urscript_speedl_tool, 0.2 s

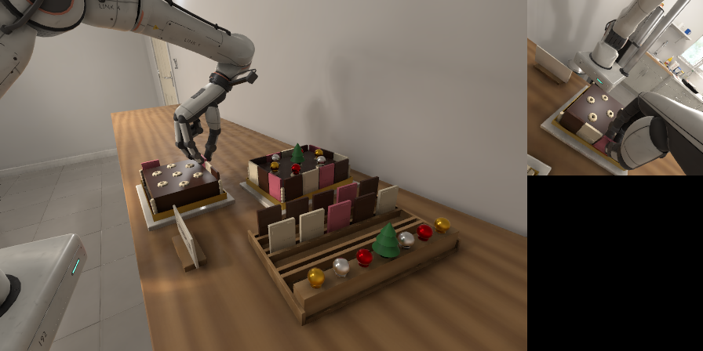R -186 233 679, -4 100 -1, -87 -4 -50, 2, tips 21 53 176, 34 76 178, 9 76 178, -15 61 79, -31 60 72. Camera 1121, -3 41 91, 100 6 0

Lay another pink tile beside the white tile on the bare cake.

speedl(in_tool([0.000, 0.000, 0.012, 0.00, 0.00, 0.00]), a=5)
rq_move(255)
set_thumb([0.000, 0.000, 0.000])
set_index([0.000, 0.000, 0.000])
set_middle([0.000, 0.000, 0.000])
set_ring([0.000, 0.000, 0.000])
set_little([0.000, 0.000, 0.000])
